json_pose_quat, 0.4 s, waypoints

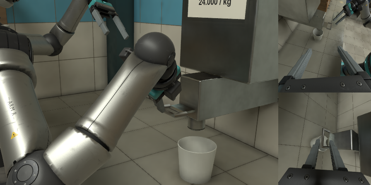R 353 -278 256, 54 55 -63, 76 -1 65, 29. L 392 60 394, 7 -75 -66, -93 -28 22, 80. Camera -53 -819 473, 50 82 -28, 85 -52 1
{"right": {"position": [0.353, -0.278, 0.256], "rotation": [0.041, 0.566, 0.704, 0.427], "gripper": 0.029}, "left": {"position": [0.392, 0.060, 0.394], "rotation": [0.320, 0.758, -0.506, 0.259], "gripper": 0.080}}

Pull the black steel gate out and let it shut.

{"right": {"position": [0.377, -0.247, 0.217], "rotation": [0.045, 0.565, 0.704, 0.428]}}
